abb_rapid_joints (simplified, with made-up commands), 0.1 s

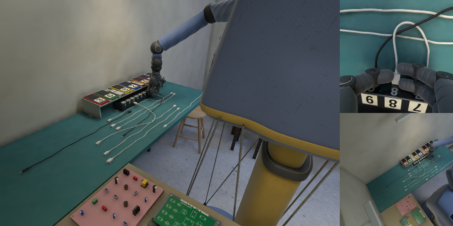R joints 86 53 -119 98 -57 -17 46, 733 -452 28, 14 -12 -98, 5 99 -11, 6, tips 0 -16 159, 15 10 161, -15 15 161. Torso joints 850. Base. Camera -7 686 629, 40 -77 -49, -87 -49 5
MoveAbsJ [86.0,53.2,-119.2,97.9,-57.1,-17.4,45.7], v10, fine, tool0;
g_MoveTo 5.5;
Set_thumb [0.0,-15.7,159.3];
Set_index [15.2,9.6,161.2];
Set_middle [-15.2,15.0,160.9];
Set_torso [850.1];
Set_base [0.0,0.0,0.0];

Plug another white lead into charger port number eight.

MoveAbsJ [85.9,53.3,-119.1,98.0,-57.1,-17.4,45.6], v10, fine, tool0;
g_MoveTo 3.1;
Set_thumb [0.0,-16.8,158.8];
Set_index [15.2,10.1,161.2];
Set_base [0.1,0.0,0.0];
